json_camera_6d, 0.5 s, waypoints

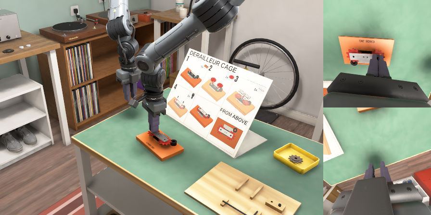R -130 -46 1303, -1 87 49, -81 28 -52, 20. L -29 74 1171, 0 87 49, -49 -43 76, 6. Base. Camera 1539, 0 -87 -49
{"right": {"position": [-0.130, -0.046, 1.303], "rotation": [0.592, 0.395, -0.703, -0.806, 0.282, -0.520], "gripper": 0.020}, "left": {"position": [-0.029, 0.074, 1.171], "rotation": [-0.874, 0.235, -0.425, -0.486, -0.432, 0.760], "gripper": 0.006}, "base": [0.000, 0.000, 0.000]}

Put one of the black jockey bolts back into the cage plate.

{"right": {"position": [-0.129, -0.046, 1.303], "rotation": [0.592, 0.395, -0.702, -0.806, 0.283, -0.521], "gripper": 0.020}, "left": {"position": [-0.029, 0.075, 1.170], "rotation": [-0.905, -0.209, 0.370, 0.425, -0.441, 0.790], "gripper": 0.021}, "base": [0.000, 0.000, 0.000]}
